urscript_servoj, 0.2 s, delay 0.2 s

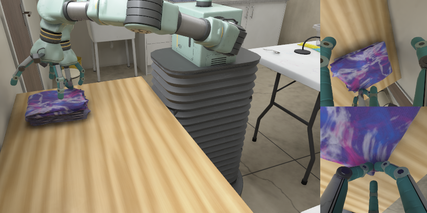R joints 103 15 -108 72 -99 94 -62, 583 -72 82, -2 5 -100, -6 -100 -5, 24, tips 0 -10 147, 9 5 147, -35 20 147. L joints 111 19 -110 71 -104 83 37, 668 105 174, 34 -6 -94, 93 18 32, 142, tips 0 82 146, 71 -41 147, -71 -41 146. Torso joints 264. Base. Camera 582 949 509, -31 -82 -49, -93 36 0
servoj([1.7983, 0.2696, -1.8934, 1.2532, -1.7228, 1.6325, -1.0821]) # right
rq_move(211) # right
set_thumb([0.000, -0.010, 0.147]) # right
set_index([0.009, 0.005, 0.147]) # right
set_middle([-0.035, 0.020, 0.147]) # right
servoj([1.9438, 0.3244, -1.9116, 1.2326, -1.8107, 1.4439, 0.6422]) # left
rq_move(0) # left
set_thumb([0.000, 0.082, 0.146]) # left
set_index([0.071, -0.041, 0.147]) # left
set_middle([-0.071, -0.041, 0.146]) # left
set_torso([0.264])
set_base([0.000, 0.000, 0.0000])

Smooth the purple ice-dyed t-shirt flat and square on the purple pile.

servoj([1.7749, 0.2395, -1.9143, 1.1979, -1.7137, 1.6559, -1.1206]) # right
set_middle([-0.035, 0.021, 0.147]) # right
set_thumb([0.000, 0.082, 0.147]) # left
set_base([0.000, 0.000, -0.0003])
